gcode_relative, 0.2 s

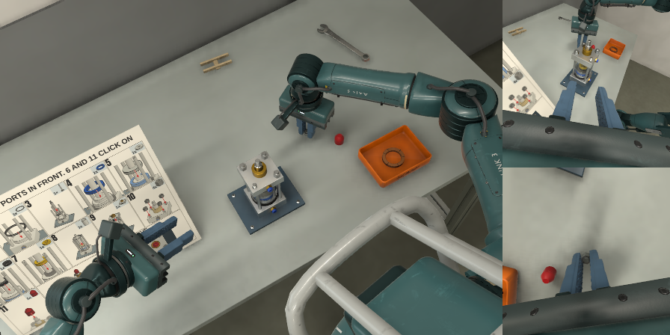R 582 -173 33, 1 0 -100, 85 52 1, 12. L 418 180 228, 31 -83 -47, -94 -35 -1, 30. Base. Camera 43 138 1019, 46 -14 -88, -47 -88 -11

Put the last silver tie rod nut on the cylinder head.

T1 G91 G1 X-13.1 Y22.2 Z40.7 A0.1 B-0.1 C14.4 S0.4
